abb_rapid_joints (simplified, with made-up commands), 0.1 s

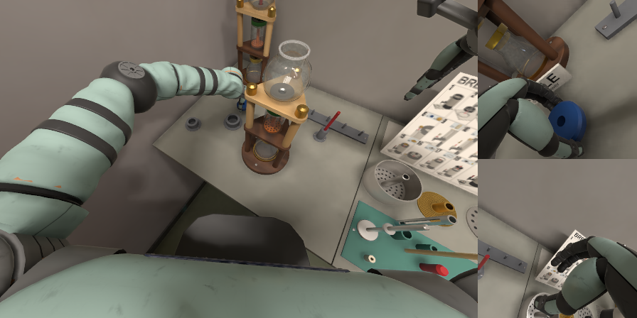R joints 149 91 -120 132 -132 114 -108, 410 -313 1111, 0 0 -100, 65 -76 0, 45, tips 12 11 104, 20 68 105, 6 68 105. L joints 93 22 -106 55 80 -39 70, 662 25 797, 0 0 -100, -97 25 0, 53, tips 12 -5 105, 20 -70 106, 6 -70 105. Torso joints 221. Base. Head 4 55. Camera 141 3 1322, 43 4 -90, 7 -100 -1
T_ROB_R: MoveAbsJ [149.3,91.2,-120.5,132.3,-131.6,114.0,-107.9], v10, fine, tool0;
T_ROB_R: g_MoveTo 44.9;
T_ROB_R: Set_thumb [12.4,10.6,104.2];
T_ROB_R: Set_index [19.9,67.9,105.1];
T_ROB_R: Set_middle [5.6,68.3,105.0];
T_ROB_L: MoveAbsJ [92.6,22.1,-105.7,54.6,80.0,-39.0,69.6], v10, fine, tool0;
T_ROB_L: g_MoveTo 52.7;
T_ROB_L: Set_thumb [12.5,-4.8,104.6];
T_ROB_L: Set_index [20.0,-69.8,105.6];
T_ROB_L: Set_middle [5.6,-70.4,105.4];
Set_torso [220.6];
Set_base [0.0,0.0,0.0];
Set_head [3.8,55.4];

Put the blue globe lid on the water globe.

T_ROB_R: g_MoveTo 45.3;
T_ROB_R: Set_thumb [12.4,10.8,104.1];
T_ROB_R: Set_index [19.9,68.5,105.0];
T_ROB_R: Set_middle [5.6,68.8,105.2];
T_ROB_L: g_MoveTo 35.3;
T_ROB_L: Set_thumb [13.5,-23.8,102.6];
T_ROB_L: Set_index [19.0,-63.8,104.6];
T_ROB_L: Set_middle [5.6,-62.4,103.4];
